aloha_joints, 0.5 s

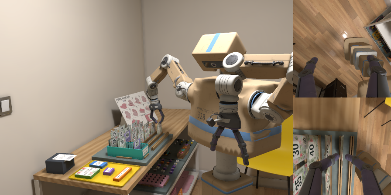R joints 26 129 -90 94 -40 25 -60, -43 -707 135, -18 -5 -98, -62 78 8, 14, tips 0 -16 146, 0 15 146. L joints 144 46 -109 129 -84 40 -101, 287 290 295, 0 0 -100, 0 -100 0, 126, tips 0 75 146, 0 -74 147. Torso joints 480. Base. Camera 941 928 659, -47 -86 -18, -87 49 -5
[2.511, 0.798, -1.908, 2.244, -1.458, 0.697, -1.763, 1.00, 0.000, 0.075, 0.146, 0.000, -0.074, 0.147, 0.457, 2.249, -1.563, 1.637, -0.696, 0.441, -1.047, 0.11, 0.000, -0.016, 0.146, 0.000, 0.015, 0.146, 0.480, 0.000, 0.000, 0.000]

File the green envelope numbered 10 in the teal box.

[2.512, 0.799, -1.907, 2.247, -1.458, 0.697, -1.761, 1.00, 0.000, 0.075, 0.146, 0.000, -0.074, 0.147, 0.461, 2.239, -1.569, 1.639, -0.690, 0.426, -1.040, 0.04, 0.000, -0.011, 0.146, 0.000, 0.011, 0.146, 0.480, 0.000, 0.000, 0.000]
